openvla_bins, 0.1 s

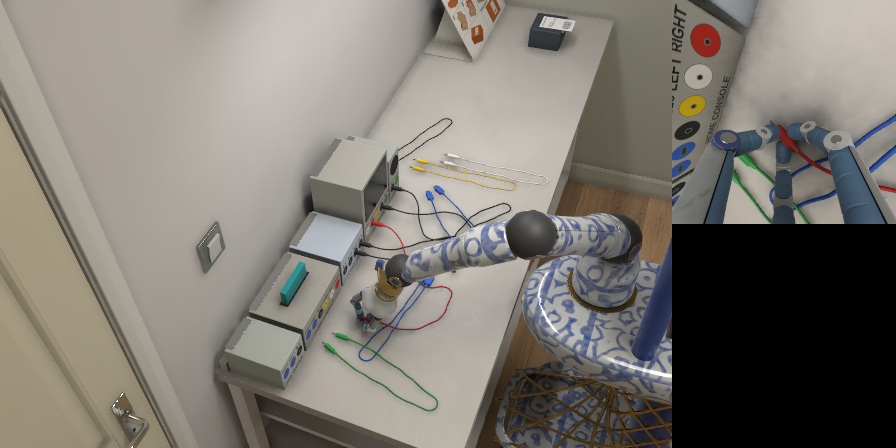R 75 235 1804, -28 52 80, 83 55 -7, 11, tips 0 -13 145, 12 6 146, -12 6 146. Base. Camera 2287, -8 -70 -71

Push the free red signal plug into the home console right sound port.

128 128 128 128 128 128 0 128 128 128 128 128 128 129 128 128 128 128 128
